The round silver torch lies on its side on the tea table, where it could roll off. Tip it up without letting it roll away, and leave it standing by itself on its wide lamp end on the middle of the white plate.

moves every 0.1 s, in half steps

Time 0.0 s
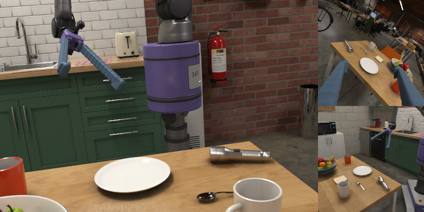C514 R441541507542542420429460442190e417391603

R500498500500500500460
R513500494503500503460
R535502484506498506460
R560502472511498513460
R578504462514496518460
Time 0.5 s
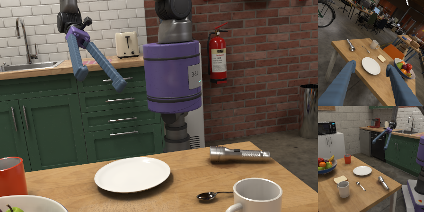C514 R450542503540550423433459439116e424386598

R587506457517496520460
R586508455517496520465
R583506458516496518500
R580506461516496516500
R578508462514498517500
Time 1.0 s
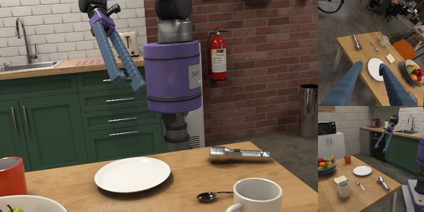C514 R473545491532567433443458430070e454371585

R576508462512498517500
R575508465512496517500
R573510466514496517500
R572510464512498517500
R572510464509498516500
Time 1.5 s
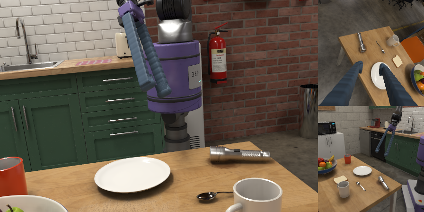C514 R494549482522579443452458423070e482364577

R571510466511498515500
R569512467512498517500
R571512466510498518500
R573514466513498519500
R572514464513498519500
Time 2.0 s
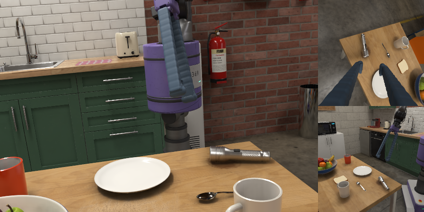C514 R513553472508588453460460418070e507363571

R576514462513498519500
R578518462515498520500
R581518459516496522500
R582520456519496525500
R582524454521496527500
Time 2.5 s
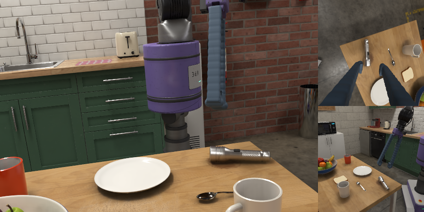C514 R536559462488594469471467410070e532372561

R575530459523496526500
R564532464523496526500
R547530470523496524500
R536532475523498524500
R523534482520498523500
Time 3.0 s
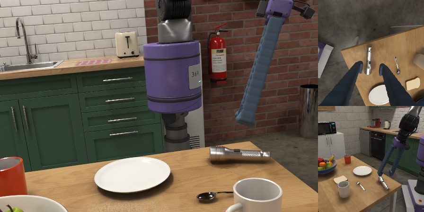C514 R552569453466594493479485403070e556400542

R514534485520496521500
R503530491517496520500
R494530496516496518500
R491524499514498517500
R487516500509498514500
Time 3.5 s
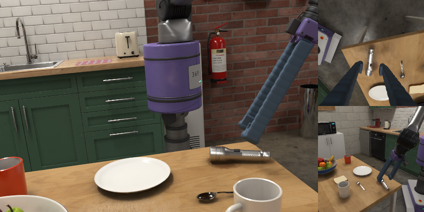C514 R553577452452587507483498402070e567429530

R490510501504498507500
hold
R496496501
hold
hold
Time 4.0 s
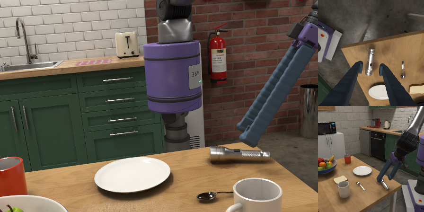C514 R552579452449586508484500401070e568434529

hold
hold
R496494501
hold
hold
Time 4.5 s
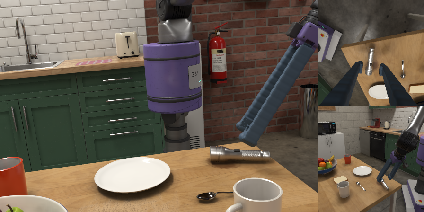C514 R551578452449586508484500401070e568433529

R498496501501500502500
hold
R499500503500500500500
R494516506
R489536510
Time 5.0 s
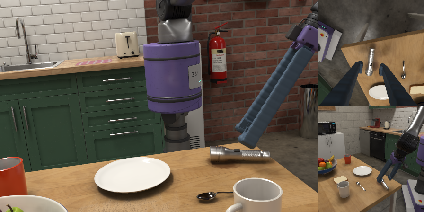C514 R550581453449585509484500401070e568434529

R483544512
R480542509
R481534506
R483528506
R487520504
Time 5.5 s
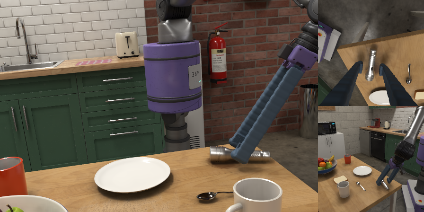C514 R546592455448585509483500401070e567438527

R490512503500502500460
R494506502500500500460
R496500501499500498460
R498496501499500498464
hold
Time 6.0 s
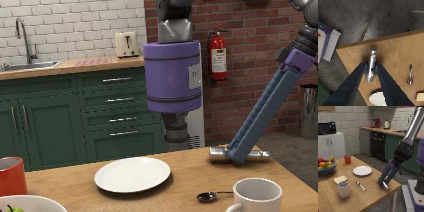C514 R545593455449586509483500401029e566439527

hold
hold
hold
hold
R498482501
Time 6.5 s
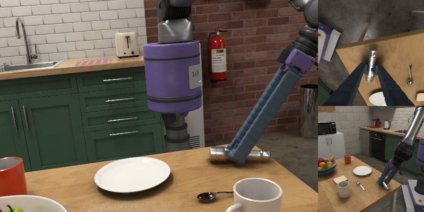C514 R545593455449586509483500401028e566439527

R498466501
R499450503
R499444503
R501452502
R500466500
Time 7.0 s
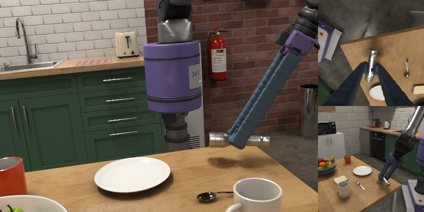C514 R545582455450586509483500401028e565431529

R498482501
hold
R498496501
hold
R498492501498500501500
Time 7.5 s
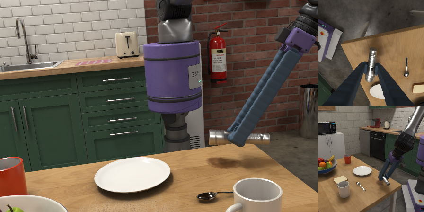C514 R545581455449586509483500401028e565431529

R487478498495500497500
R473460496490502495500
R462452494482504489500
R457456491475504483500
R453460490472504480500
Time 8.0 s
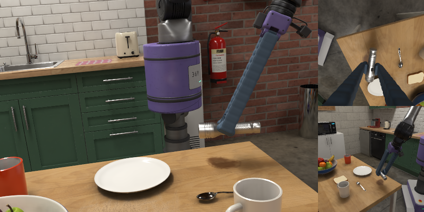C514 R536572452457590495481485403028e557411535

R446462490472506478500
R442468490474510477500
R441472488475512476500
R441476488475514476500
R439478488475514476500
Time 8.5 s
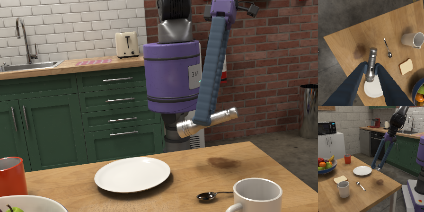C514 R521565449477594474466467412028e535387547

R439480488477514474500
R439484488479516473500
R439488488479518475500
R439490488479518475500
R441492488479516475500
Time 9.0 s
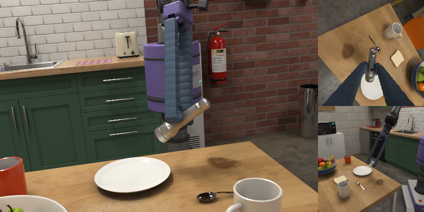C514 R504562445495589456444461427028e514379553

R442492490481516473500
R444496491481516473500
R446498490482516472500
R446498488482518472500
R450500489482518472500
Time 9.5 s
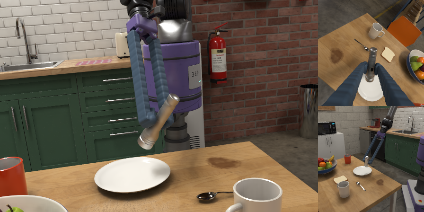C514 R489562442510579440424467444028e493381553

R453504490482516472500
R455504490482514470500
R458506493482514470500
R460506494482514470500
R466508492482514470500
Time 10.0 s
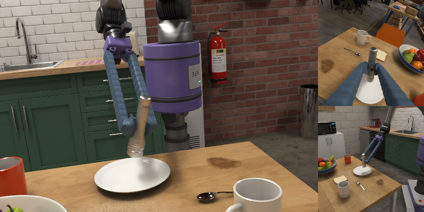C514 R478564439521564426410483460028e471393550

R471510495484512470500
R475508495485510473500
R480508496486508477500
R482512497491506484500
R483514499494504489500
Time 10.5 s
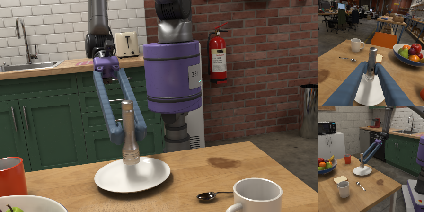C514 R472568438527549417405499468028e455409546

R489506499496502493500
hold
hold
hold
hold
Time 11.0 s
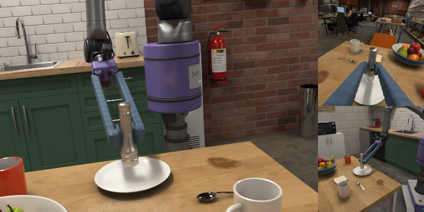C514 R471569438527548416405500469028e453413546

hold
R500498500
R502498499
R502498499
hold
hold
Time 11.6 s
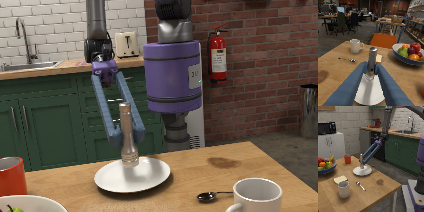C514 R471569437527548416405500469028e453413545

R501512502
R503526503
R503532501
R501530502
R499524503
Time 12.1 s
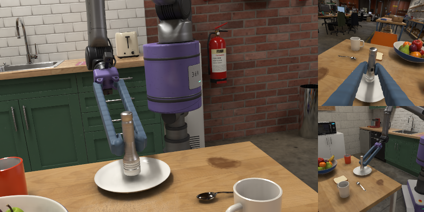C514 R472576438528547416405500469028e451419543

R499520503
R500512500
R500506500
hold
hold
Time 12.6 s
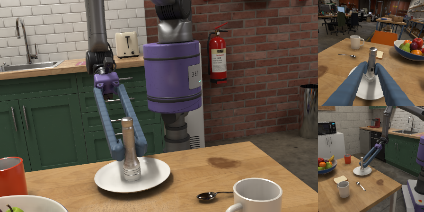C514 R471579438528547416405500469028e450422542

R500506500502500499537
hold
hold
hold
hold
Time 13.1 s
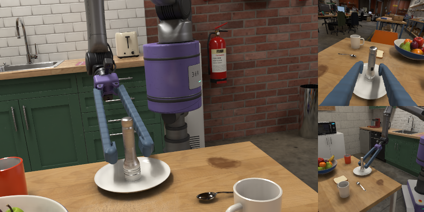C514 R471580438528548417405501469066e450423541

hold
R497492509
R492482526
R485468545
R482456561
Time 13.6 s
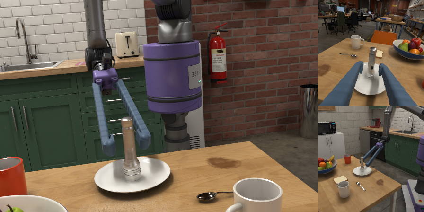C514 R470576443527548416405501469066e448419545

R478448566500500500500
R478442568
R480440561
R483440552
R487446538
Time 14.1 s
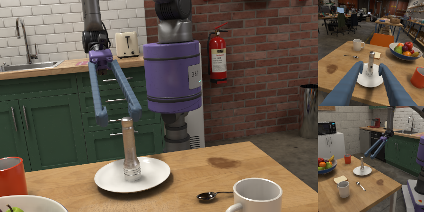C514 R464560461527548416405500470066e443404558

R492454526
R495468516
hold
hold
R500498500
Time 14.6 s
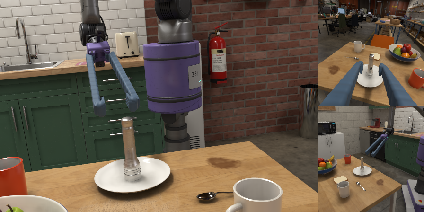C514 R463555464527548416405501469066e443397564

hold
hold
hold
hold
hold
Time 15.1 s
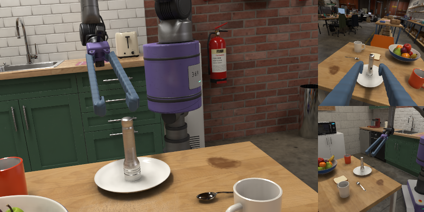C514 R463555464527548416405501469066e443397564

hold
hold
hold
hold
hold
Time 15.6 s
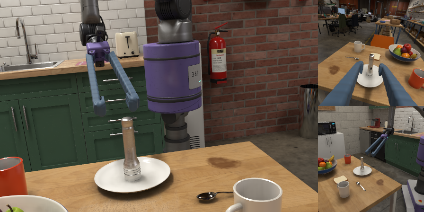C514 R463555464527548416405501469066e443397564

done
